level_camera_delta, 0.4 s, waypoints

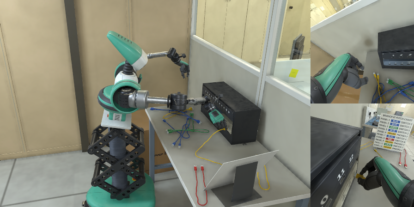R 453 912 1651, 47 88 7, 22 -4 -97, 1, tips 15 36 124, 16 59 125, 7 45 63, -10 43 56, -22 42 51. L 235 720 2121, 15 98 -16, -72 0 -70, 14, tips 15 -26 125, 15 -67 126, 7 -43 74, -10 -40 66, -21 -39 60. Base. Camera 1776, 0 41 91, 100 0 0

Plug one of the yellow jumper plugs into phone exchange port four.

R510501504503504500499t505529487i506470485m500500501r500500500l501499500 L501500500500500500501t501500500i500500500m500500499r500500500l500500499 B500500500
